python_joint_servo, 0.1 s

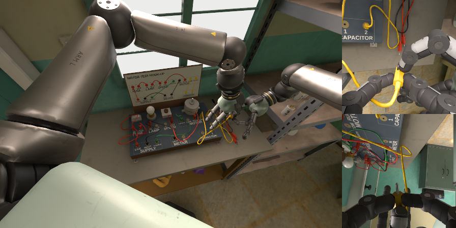R joints 96 19 -121 52 -66 79 -99, 569 -79 214, -49 69 -53, -73 -66 -18, 7, tips 0 -14 129, 23 96 134, 0 11 131, -23 96 134. L joints 109 13 -106 96 -57 5 -57, 563 -75 235, 22 -30 -93, 54 -75 37, 7, tips 0 13 145, 23 -100 131, 0 -12 146, -23 -100 131. Torso joints 782. Base. Head 22 50. Camera 128 28 684, 59 24 -77, 38 -93 0
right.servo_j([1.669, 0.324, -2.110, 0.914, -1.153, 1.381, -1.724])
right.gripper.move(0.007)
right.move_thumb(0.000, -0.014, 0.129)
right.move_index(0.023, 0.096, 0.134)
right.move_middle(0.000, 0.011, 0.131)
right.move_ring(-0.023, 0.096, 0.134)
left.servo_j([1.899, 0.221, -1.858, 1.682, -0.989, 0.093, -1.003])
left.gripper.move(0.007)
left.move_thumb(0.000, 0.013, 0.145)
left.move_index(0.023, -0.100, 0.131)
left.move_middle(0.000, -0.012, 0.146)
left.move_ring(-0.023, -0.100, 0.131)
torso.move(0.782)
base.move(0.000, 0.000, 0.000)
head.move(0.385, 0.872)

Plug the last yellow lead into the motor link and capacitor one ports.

right.servo_j([1.669, 0.324, -2.111, 0.914, -1.153, 1.382, -1.724])
right.gripper.move(0.000)
right.move_thumb(0.000, -0.011, 0.127)
right.move_middle(0.000, 0.005, 0.128)
left.gripper.move(0.000)
left.move_thumb(0.000, -0.014, 0.129)
left.move_index(0.023, -0.094, 0.136)
left.move_middle(0.000, 0.027, 0.120)
left.move_ring(-0.023, -0.095, 0.136)
